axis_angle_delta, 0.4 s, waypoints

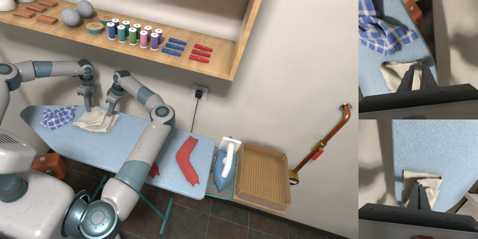R 659 54 940, -14 31 -94, -99 -1 15, 3. L 690 197 904, -16 0 -99, 99 -1 -16, 29. Base. Camera -109 -448 1844, 69 9 -72, 25 -96 11

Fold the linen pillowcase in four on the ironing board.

right position: -0.1 0.0 0.0; rotation: 0.45 0.07 -0.89 0.1; gripper: 0.1
left position: 2.4 0.1 2.7; rotation: 0.10 -0.99 -0.08 0.2
base: 0.0 0.0 0.0
